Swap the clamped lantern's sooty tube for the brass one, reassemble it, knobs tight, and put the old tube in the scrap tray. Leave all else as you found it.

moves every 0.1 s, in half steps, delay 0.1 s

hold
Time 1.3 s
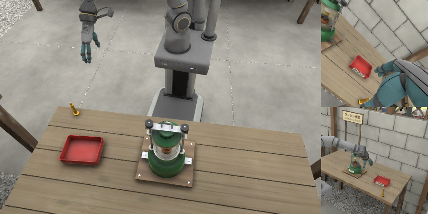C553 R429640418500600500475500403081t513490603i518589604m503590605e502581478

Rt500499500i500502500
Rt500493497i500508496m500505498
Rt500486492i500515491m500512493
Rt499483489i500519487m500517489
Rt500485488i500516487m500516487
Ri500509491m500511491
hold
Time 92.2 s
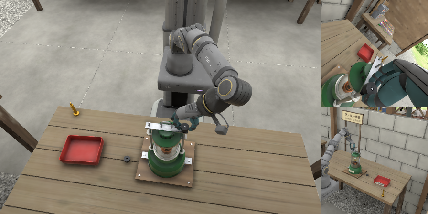C553 R516647333500600500404500527022t513521604i518555605m503556605e526617404

hold
Rt502522493i498483494m501490497
R498498500500494500500i498484494
R498498500500474500500m501491497
R498498500500444500500
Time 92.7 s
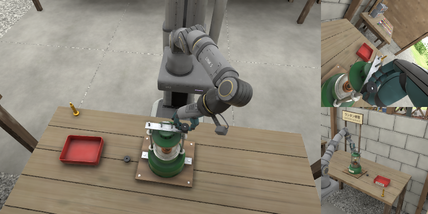C553 R516647333500600500403500526019t513523604i518554605m503555605e526615405

R498498500500410500500t501519494i499487496m501492497
R498500502500384500500t501515496i499490497m501494498
R500500502500370500500t501516495
R501500504500364500500t500518494i499489496m500493497
R501500504502364500500t499521493i499488496m500492497
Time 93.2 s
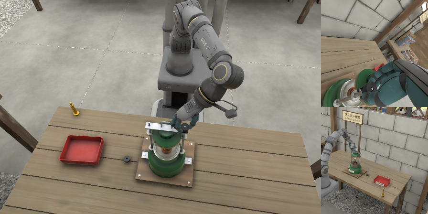C553 R516647333500600500406500465019t514522604i518553605m504554605e520600421

R499500504500364500500t499523492i499486495
R498500502500366500500t499522492
R496500503498366498500m501491496e465492534
R496500503500366498500i498485494m501490496
R494500501500366498500
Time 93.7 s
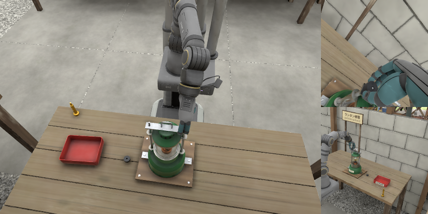C553 R517647333500600501488501401018t514524604i519554605m503555605e513593437

R496500501500364498500
R494498499497362496500
R494498499499360496500
R494498499499362496500
R494498499499368496500
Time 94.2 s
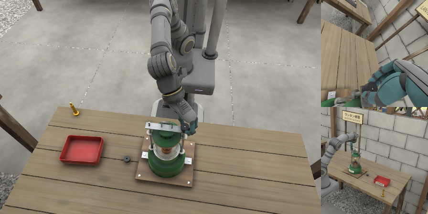C553 R517647334499600501577501436018t514523604i518553605m503555605e496604424

R493498497500380498500
R495500497500404498500t497522492i499486495
R496500499502432500500t497517495i499489497m500493498
R496500501502460500500t498506499i500496499m500498499
R498500498502484500500t499499500i500500499m500501500
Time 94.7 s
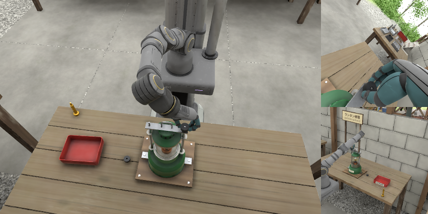C553 R516647334500600499600500504019t516523604i518554605m503555605e501624403

R498500498502512500500t499498500i500500499m500501500
R498500500500536500500t499498500i500501500m500502500
R498498500500566500500t499498500i500501500m500503500
R498500502500598500500t499496500i499504500m500505500
R498502502500622498500t498496500i499505500e486394626
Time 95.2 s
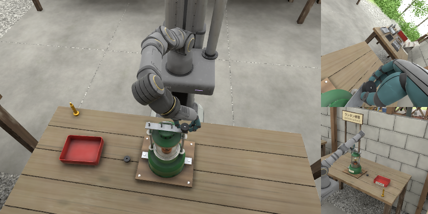C553 R516646333499600500599501485025t516520605i518557605m503558605e495613413

R498502502500634498500t498498500m500503500
R498502502500638498500t498499500i500502500
R498502500500638498500
R496502499498638498500t499500500
R498500498498634500500
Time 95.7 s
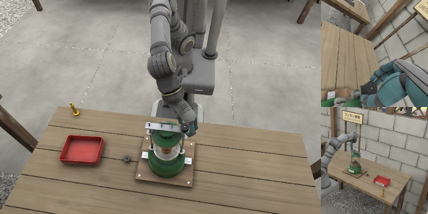C553 R516647334499600501543502410032t514517605i518562605m503561606e507595435

R500496498498632500500
R500496498498630500500
R497496496498632500500
R497496494496636503500
R497498494499638504500
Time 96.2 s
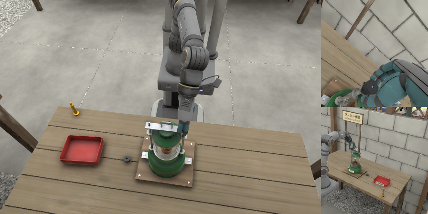C553 R516647334502600502450502413032t513517605i518562605m503561606e517594433

R497498496499640504500
R498500498501636504500t500505500i500496500m500495500
R498500500501630504500m500494500
R500502500503614504500t500505500i500496500
R500502502502588502500t500499500i500496500m500495500
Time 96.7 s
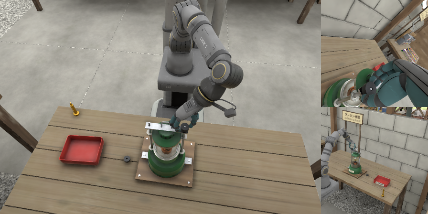C553 R516646333501600499400501493026t513519605i518558605m503557606e523607412

R500504502502560502500t500499500i500496500
Ri500496500m500499499
Rt500509498i500497499m500497498
R500500502500504500500t501518495i500492497m500494497
Rt502526492i499486495m500491497
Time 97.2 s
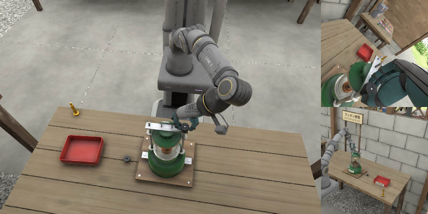C553 R516647333500600500404500527023t513520605i518555605m503555605e526616404

Rt502523492
R498498500500498500500t502523492i499485495m501491497
R498498500500480500500
R498498500500454500500
R498498500500420500500e466418576
